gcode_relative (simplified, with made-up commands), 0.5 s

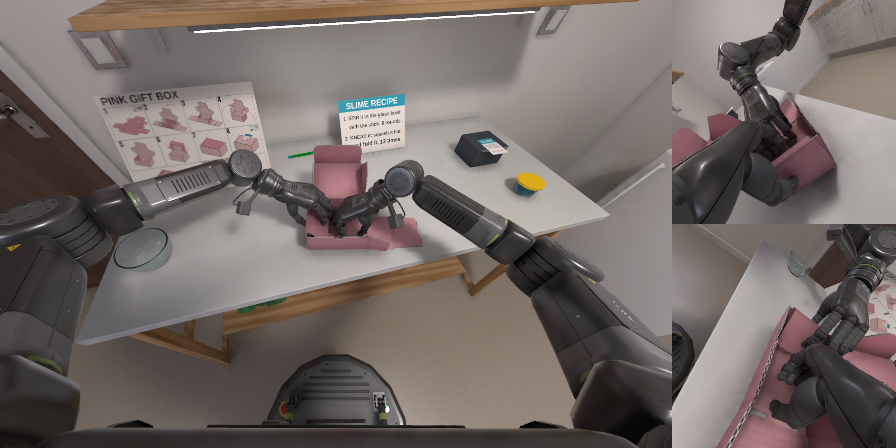R 478 -42 817, 1 -1 -100, 10 100 -1, 30, tips 15 23 124, 21 66 124, 4 69 125, -13 73 122, -27 74 110. L 493 63 848, -1 -25 -97, 4 97 -25, 37, tips 17 -22 123, 21 -72 124, 4 -77 124, -12 -79 122, -28 -80 109. Base. Head 0 48. Camera 106 2 1332, 62 0 -79, 0 -100 0

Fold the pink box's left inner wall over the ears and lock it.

T1 G91 G1 X-0.1 Y0.3 Z0.1 A0.0 B0.0 C0.0 S33.2
T2 G91 G1 X0.2 Y4.0 Z-7.0 A0.4 B0.0 C0.3 S15.7
T2 M100 (thumb) -0.9 6.8 2.5
T2 M100 (index) 0.0 -2.3 0.0
T2 M100 (middle) 0.0 -0.6 -0.1
T2 M100 (ring) 0.0 7.8 0.1
T2 M100 (little) -0.1 6.9 0.0
